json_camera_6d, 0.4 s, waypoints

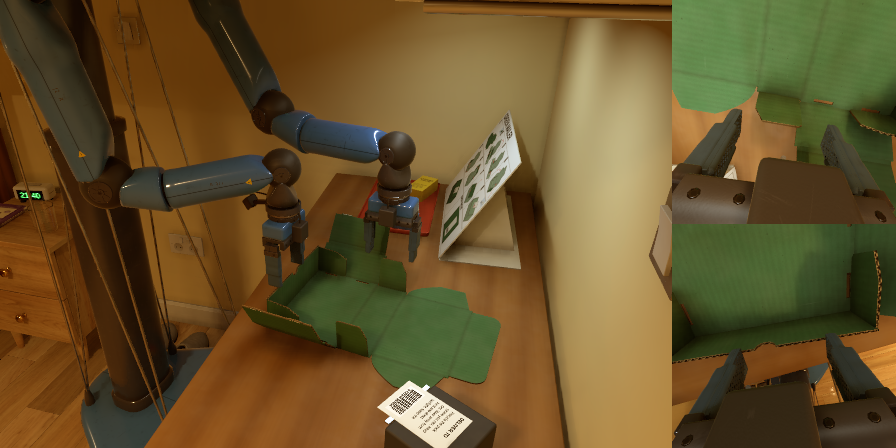R -102 93 1102, 0 89 46, -40 43 -81, 85. L 118 55 1135, 0 88 47, -91 -19 36, 86. Base. Camera 679, 0 -88 -47
{"right": {"position": [-0.102, 0.093, 1.102], "rotation": [0.915, 0.187, -0.358, -0.404, 0.425, -0.810], "gripper": 0.085}, "left": {"position": [0.118, 0.055, 1.135], "rotation": [-0.408, 0.427, -0.807, -0.913, -0.188, 0.362], "gripper": 0.086}, "base": [0.000, 0.000, 0.000]}

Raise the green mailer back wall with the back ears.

{"right": {"position": [-0.100, 0.103, 1.106], "rotation": [0.913, 0.195, -0.359, -0.408, 0.408, -0.817], "gripper": 0.086}, "left": {"position": [0.123, 0.072, 1.143], "rotation": [-0.408, 0.426, -0.807, -0.913, -0.190, 0.361], "gripper": 0.086}, "base": [0.000, 0.000, 0.000]}
